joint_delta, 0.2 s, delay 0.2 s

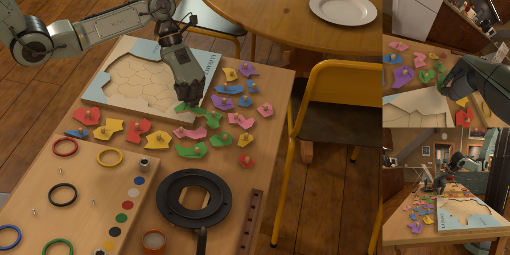R joints -29 23 77 -39 -93 78, 643 163 74, 2 -3 -100, 58 -81 3, 0, tips 19 44 148, 21 70 150, 8 54 76, -14 50 68. Torso joints 682. Base. Camera 690 -954 1019, -2 73 -68, 100 7 4

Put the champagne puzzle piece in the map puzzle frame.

R403487518500466530501t501509498i501492497m500500500r500500500
